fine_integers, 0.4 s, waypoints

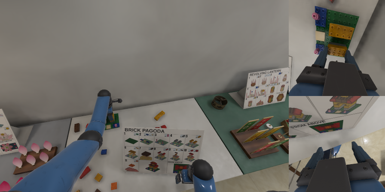R 232 -221 79, 0 0 -100, -3 -100 0, 94. L 648 250 57, 0 0 -100, 97 22 0, 56. Base. Camera 111 0 852, 68 0 -73, 0 -100 0
23249,-22089,7874,31403,-465,26,9400,64847,24981,5705,19563,24573,31,5644,0,0,0

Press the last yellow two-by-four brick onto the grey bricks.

23199,-22098,7861,31405,-465,33,9400,64841,24989,5743,19574,24579,41,9244,25,3,-2
